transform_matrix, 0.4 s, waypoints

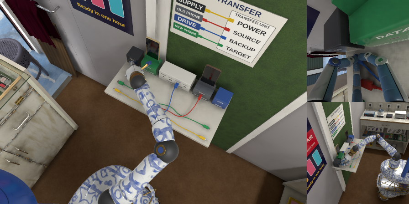R 679 260 13, 55 50 -67, -50 -45 -74, 5, tips 0 -7 143, 12 2 144, -12 2 144. Base. Camera 127 -157 1089, 37 19 -91, 48 -88 1
matrix: 0.672 -0.496 0.550 0.679 -0.741 -0.450 0.499 0.260 0.001 -0.743 -0.670 0.013; gripper: 0.005; thumb: 0.000 -0.007 0.143; index: 0.012 0.002 0.144; middle: -0.012 0.002 0.144
base: 0.000 0.000 0.000

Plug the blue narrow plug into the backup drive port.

matrix: 0.672 -0.497 0.549 0.679 -0.741 -0.451 0.498 0.260 0.000 -0.741 -0.671 0.017; gripper: 0.000; thumb: 0.000 -0.005 0.142; index: 0.000 0.000 0.139; middle: 0.000 0.000 0.139
